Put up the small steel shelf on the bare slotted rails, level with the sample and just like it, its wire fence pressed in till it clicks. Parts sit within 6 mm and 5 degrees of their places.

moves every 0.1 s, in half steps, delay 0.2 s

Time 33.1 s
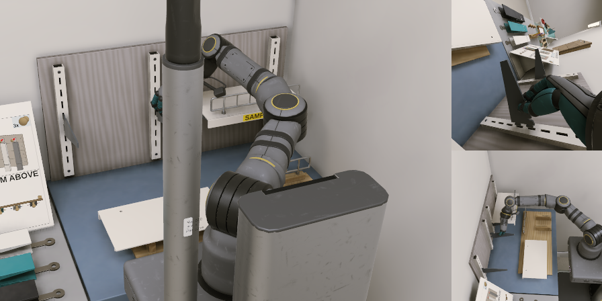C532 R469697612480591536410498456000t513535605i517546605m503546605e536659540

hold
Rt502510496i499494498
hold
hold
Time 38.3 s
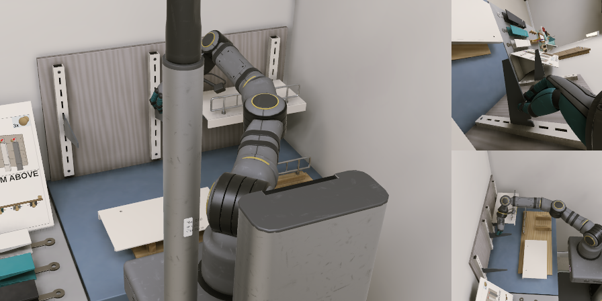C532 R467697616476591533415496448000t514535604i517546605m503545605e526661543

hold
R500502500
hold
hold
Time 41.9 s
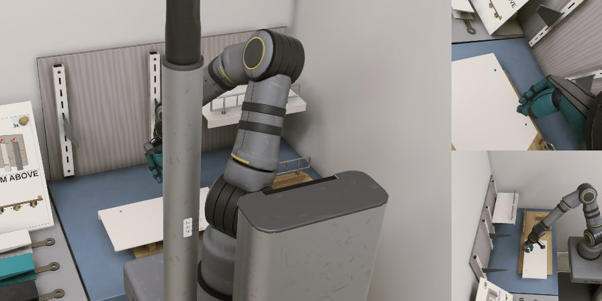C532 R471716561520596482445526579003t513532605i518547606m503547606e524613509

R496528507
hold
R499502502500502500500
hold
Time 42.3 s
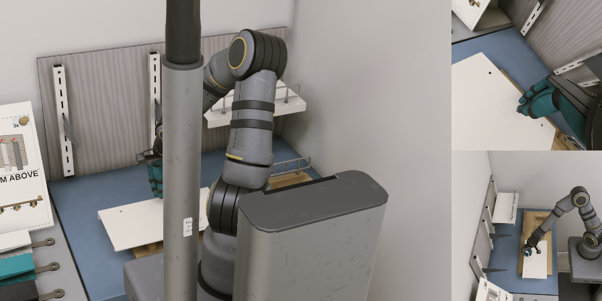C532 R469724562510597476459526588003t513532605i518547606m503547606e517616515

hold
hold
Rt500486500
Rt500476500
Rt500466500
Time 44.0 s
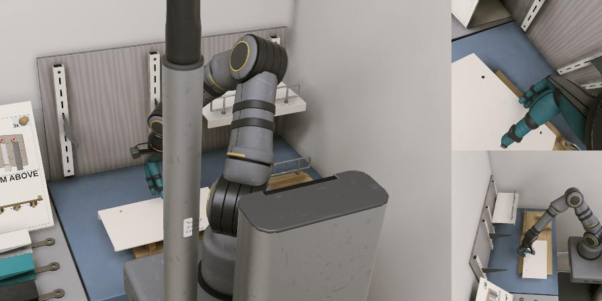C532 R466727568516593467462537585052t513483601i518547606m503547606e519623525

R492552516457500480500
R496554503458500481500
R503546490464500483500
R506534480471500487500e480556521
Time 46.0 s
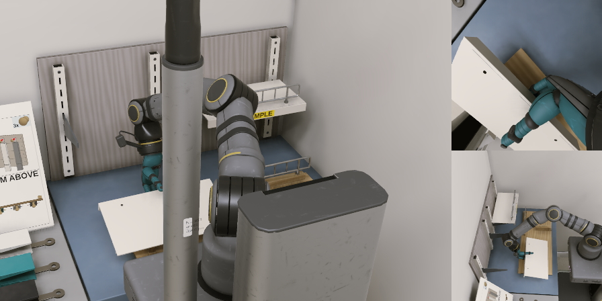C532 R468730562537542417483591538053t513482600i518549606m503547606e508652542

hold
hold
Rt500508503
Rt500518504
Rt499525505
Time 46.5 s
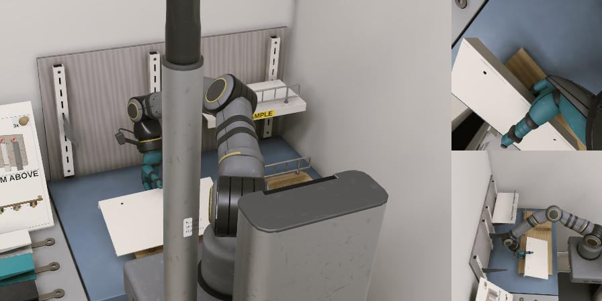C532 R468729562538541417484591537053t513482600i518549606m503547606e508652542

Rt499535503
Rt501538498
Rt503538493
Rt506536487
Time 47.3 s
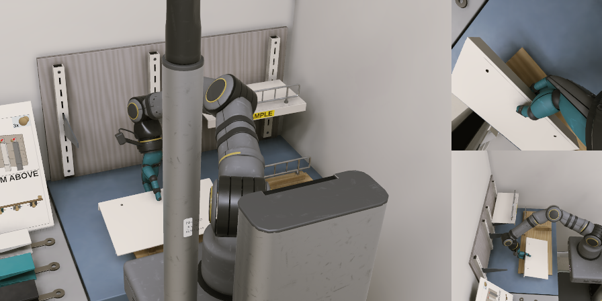C532 R468728562538540417484591537009t513531604i518557607m503548606e508652542

Ri499487498
Rt505532477i499486498
R500500504
R501490503501500503500
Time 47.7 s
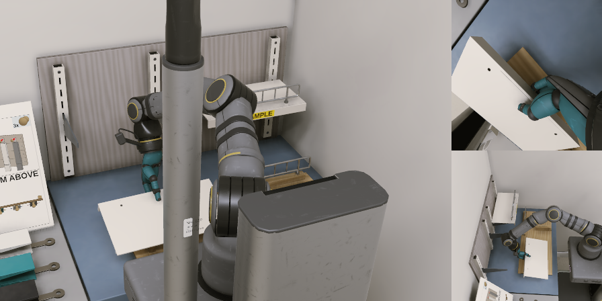C532 R468728561538540416484592536009t513535602i519562607m503551606e507652542

R504472497499500502500
R506456492498498499500
R506446488498498499500t507530478
R509440482498500499500t506528480e521460486
R513436475t506527479i499484497m500498499e527454483
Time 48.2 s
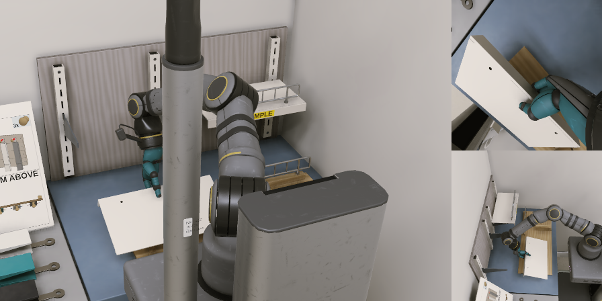C532 R469724561538538416484592535005t513538601i519562608m503550606e508650542

R515436472t506527479i499487498m500495498e531452480
R514438469t506527478i499491499m501492497
R511448474t506526478i500493499m501489496
R508464484
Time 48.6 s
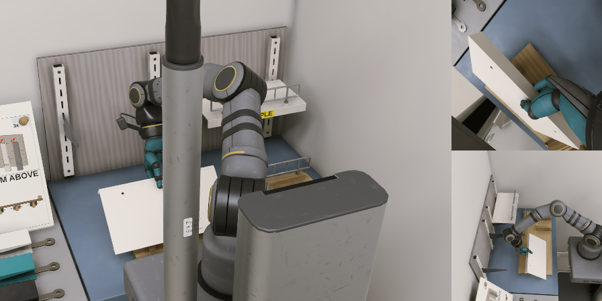C532 R471715557538538416485593534001t515542599i518556607m502555607e512643539

hold
hold
hold
hold
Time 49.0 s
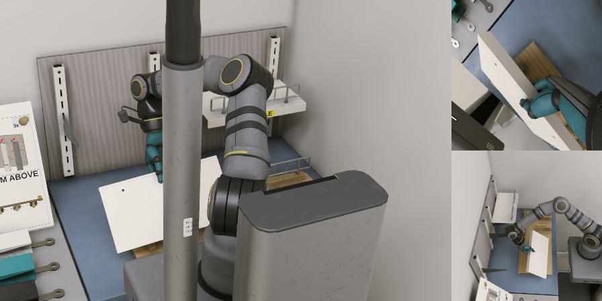C532 R472709554538538416485592535001t516542599i518557607m503554606e514638537

hold
hold
R500496500
R497496501 B499499500
R493496501 B498497500
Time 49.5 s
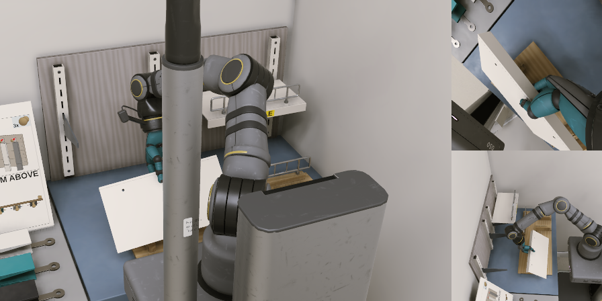C532 R472709554538538416485593535001t516542599i518557607m503554606e514638536

R488498501 B497495500
R486498502 B497494500
R480498503 B496492500
R476498503 B495491500
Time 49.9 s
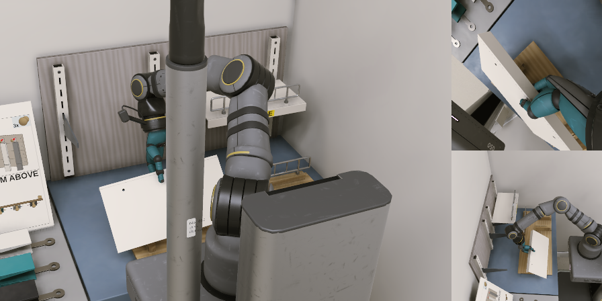C532 R472709554538538416485593535001t516542599i518557607m503554606e515638536

R473498504 B494490500
R470498502 B493489500
R466498505 B493488499
R464498504 B493487499
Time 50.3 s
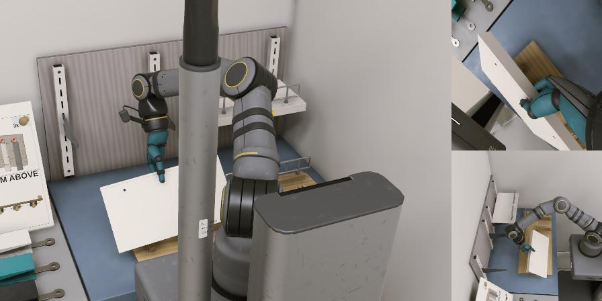C532 R473709554538538416485593535001t516542599i518557607m503554606e516640537

R460498504 B492486500
R459498506 B491486500
R458496503 B491486500
R457496505 B492486500
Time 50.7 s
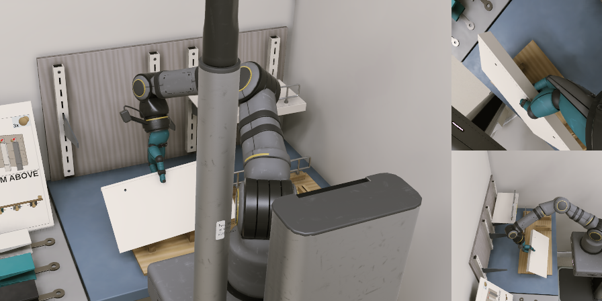C532 R473709554538538416485593534001t516542599i518557607m503554606e518642537

R457498505 B492485500
R459498506 B492485500
R460498504 B492486500
R460498504 B492487500
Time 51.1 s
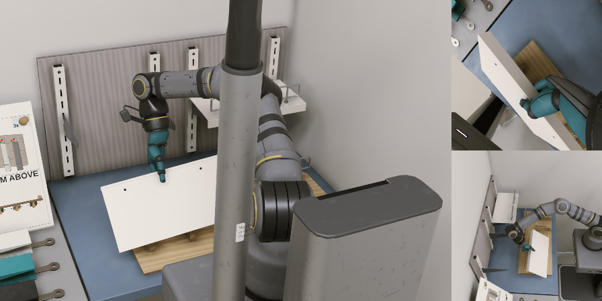C532 R473709554538538416485593535001t516542599i518557607m503554606e520645537

R462498503 B493488500
R467498503 B493488500
R469498504 B494489500
R471498503 B494491500
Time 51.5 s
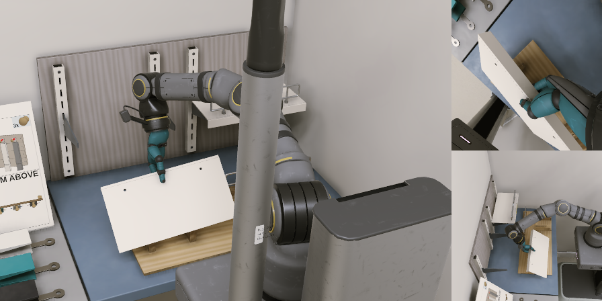C532 R473709554538538416485593535001t516542599i518557607m503554606e520649536

R474498502 B495492499
R478498502 B496493499
R484496501 B497495500
R488498501 B498497500
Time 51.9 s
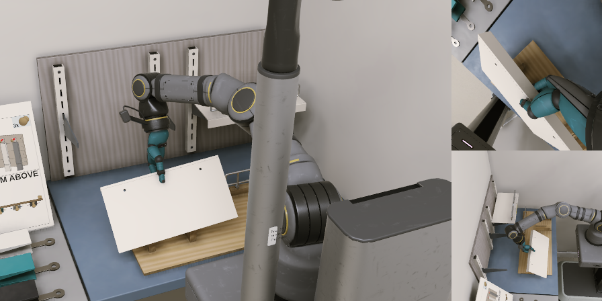C532 R473709554538538415485593535001t516542599i518557607m503554606e520652535

R491498500 B499498500
hold
hold
hold
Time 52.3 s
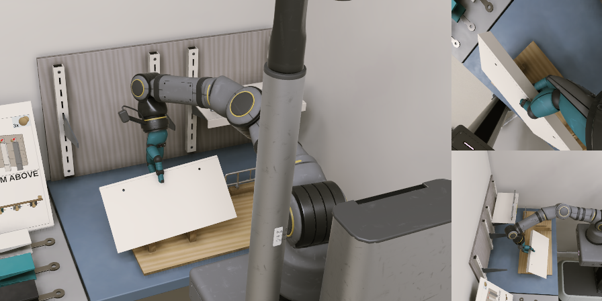C532 R472709554538538415485593535001t516542599i518557607m503554606e519654534

hold
R503456495514490507500
R504420488527478517500
R505398482532464521500
R504404479529454522500
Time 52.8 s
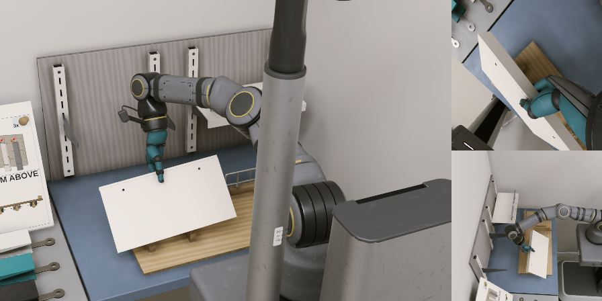C532 R472709554538539416484592536001t516542599i518557607m503554606e519653534

R503422481522446518500
R501436485514442516500
R501448485509440514500
R498454486507438513500e511474483
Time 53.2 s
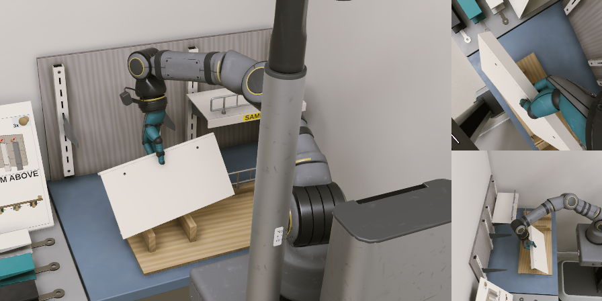C532 R473694552549557435464582545001t516542599i518557607m503554606e526637529

R498458486505438512500e511480488
R498462486503438511500
R500466487504438509500
R500468487503438508500
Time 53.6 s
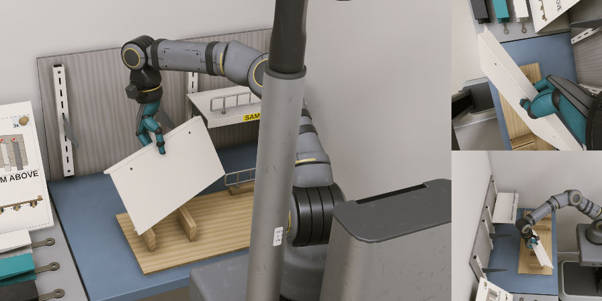C532 R473687550563565457444576533001t516542599i518557607m503554606e528631526

R501470485503436506500
R500470487503436506500
R500474487504438505500
R498476490504438505500e511488492
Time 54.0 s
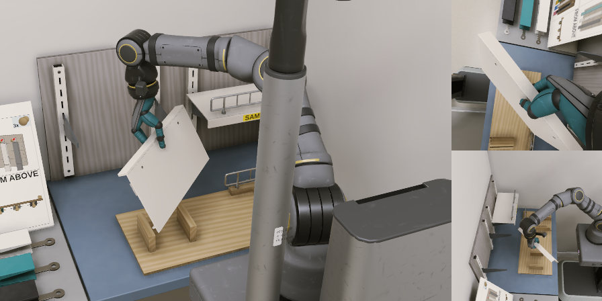C532 R473682549571568482433573513001t516542599i518557607m503554606e530628524

R497478489504438502500
R496478491507438499500
R496480491508438497500
R495482493511438497500
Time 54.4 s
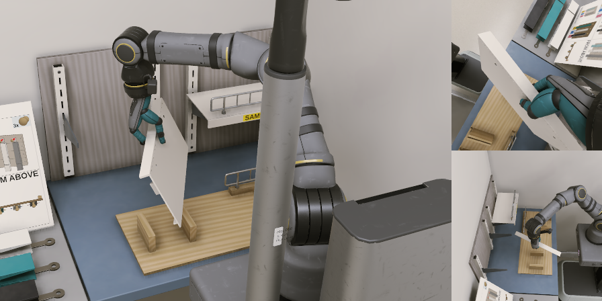C532 R473679548570570509430571490001t516542599i518557607m503554606e531626522

R494484495511438497500
R493486496512438495500
R493490496513438493500e508492493
R492492498514438491500
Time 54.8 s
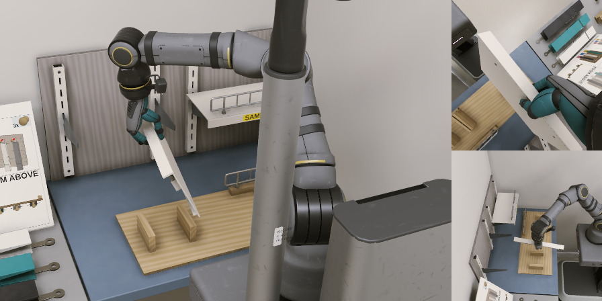C532 R472676547563568536438573471001t516542599i518557607m503554606e532623520

R491494500516440490500
R488494501519440490500
R488496501521442491500
R489498503522442489500
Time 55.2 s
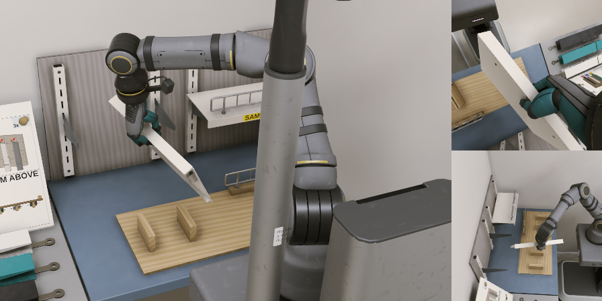C532 R470675548549562561454578458001t516542599i518557607m503554606e534622519

R488500505522442489500
R486500509524442488500e513492493
R486502513527444487500
R486502518529446488500
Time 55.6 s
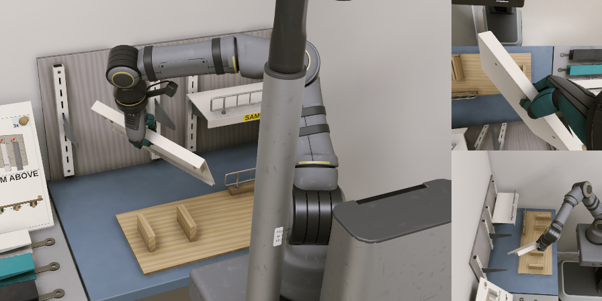C532 R467675549529551581473585455001t516542599i518557607m503554606e535620516

R484504521531446489500
R484504526533448488500
R481506533537450490500
R481506542541454490500
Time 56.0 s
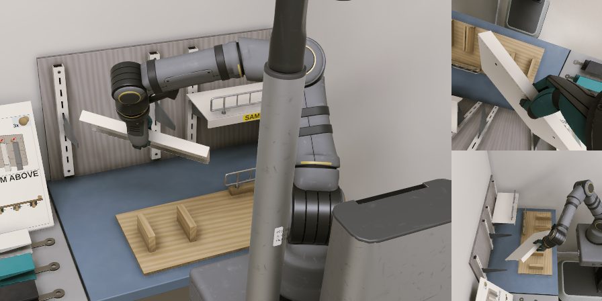C532 R463675552505537593492593464001t517542599i518557607m503554606e537618515

R478510552547458493500e499498497
R476510560551464497500e491504504
R473516569555468499500e481514515
R470518579555472502500e474524525
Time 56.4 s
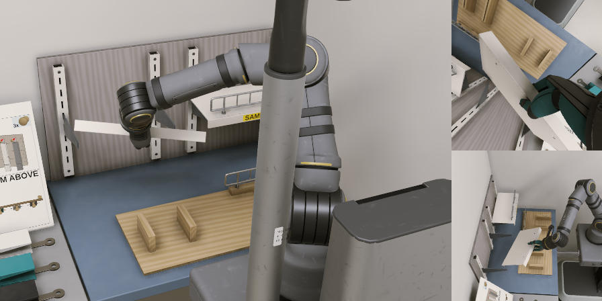C532 R459676558481516597504599485001t517542599i518557607m503554606e538617514

R467526584551476502500e468538540
R465534584544480503500e466550548
R469542576530486502500
R474544563
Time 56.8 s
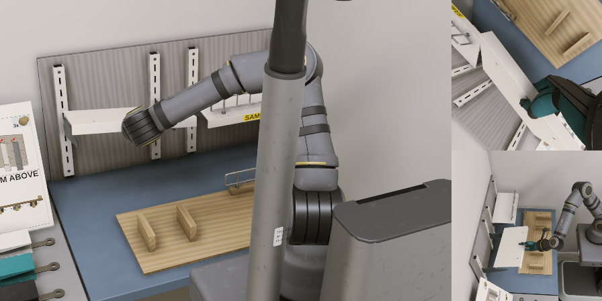C532 R454678570466487593505599515001t517542599i518557607m503554606e535621517

R485534542
hold
hold
hold
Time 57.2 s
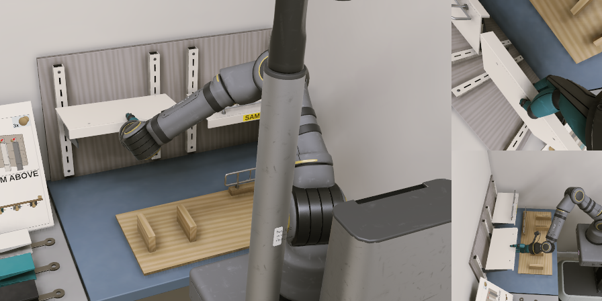C532 R448684581460476588503596528001t517542599i518557607m503554606e530629524

hold
hold
R502496501502500501500
hold
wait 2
